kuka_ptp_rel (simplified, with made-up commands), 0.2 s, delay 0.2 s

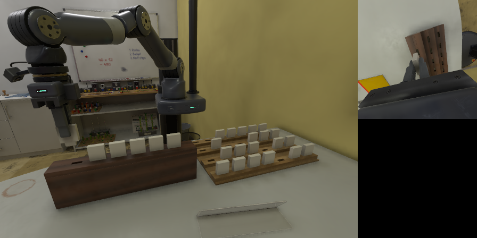R joints 33 67 30 0 83 -128, 606 -358 211, -1 0 -100, -100 -9 1, 12. Torso joints 534. Base. Camera 1018 -149 359, -93 17 -32, 19 98 -3

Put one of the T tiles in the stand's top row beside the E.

PTP_REL {A1 0.01, A2 0.70, A3 1.69, A4 0.00, A5 -2.39, A6 0.00}
GRIP(0.3)
